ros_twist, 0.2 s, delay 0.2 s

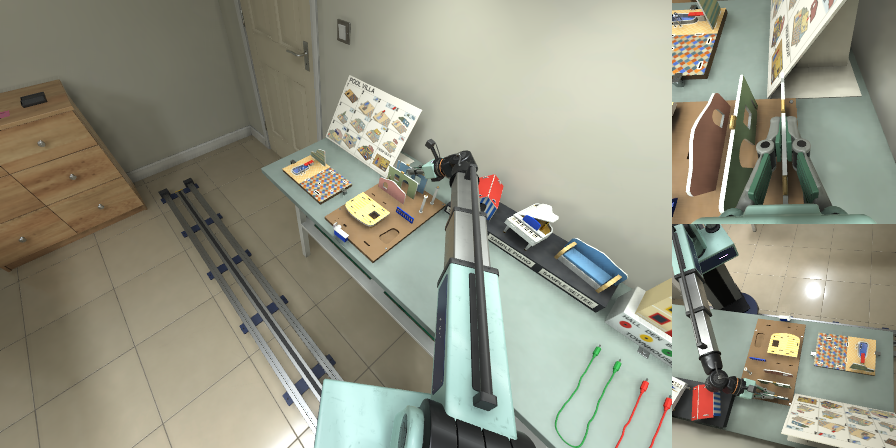R 942 -12 73, 54 59 -61, 74 -68 0, 3. Base. Camera 31 180 789, 64 8 -77, 13 -99 0

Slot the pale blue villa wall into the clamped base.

twist: {linear: {x: 0.000, y: 0.000, z: 0.104}, angular: {x: 0.00, y: 0.00, z: 0.00}}
gripper: {position: 0.000}
cmd_vel: {linear: {x: 0.000, y: 0.000}, angular: {z: 0.00}}
